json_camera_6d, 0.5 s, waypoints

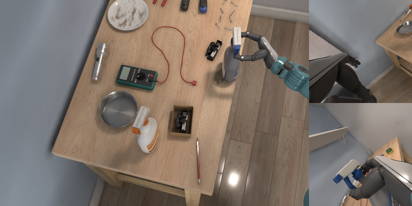R 283 -191 1210, -99 -3 12, 7 -93 35, 59, tips 15 10 124, 21 85 125, 4 83 125. L -59 377 954, 10 38 92, 96 21 -19, 96, tips 15 12 123, 21 -106 124, 4 -106 125. Camera 1275, -10 -38 -92
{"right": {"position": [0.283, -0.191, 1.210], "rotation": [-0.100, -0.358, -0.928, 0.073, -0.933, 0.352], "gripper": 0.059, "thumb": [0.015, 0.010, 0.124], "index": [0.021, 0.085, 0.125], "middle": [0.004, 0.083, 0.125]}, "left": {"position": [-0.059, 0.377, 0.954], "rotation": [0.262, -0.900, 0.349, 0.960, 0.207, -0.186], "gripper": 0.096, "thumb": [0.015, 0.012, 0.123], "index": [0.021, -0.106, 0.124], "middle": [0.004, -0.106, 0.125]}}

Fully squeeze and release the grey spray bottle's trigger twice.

{"right": {"position": [0.283, -0.193, 1.212], "rotation": [-0.098, -0.333, -0.938, 0.070, -0.942, 0.327], "gripper": 0.027, "thumb": [0.016, 0.035, 0.120], "index": [0.021, 0.069, 0.124], "middle": [0.004, 0.075, 0.124]}, "left": {"position": [-0.059, 0.377, 0.954], "rotation": [0.262, -0.900, 0.348, 0.960, 0.208, -0.186], "gripper": 0.096, "thumb": [0.015, 0.012, 0.123], "index": [0.021, -0.106, 0.124], "middle": [0.004, -0.106, 0.125]}}
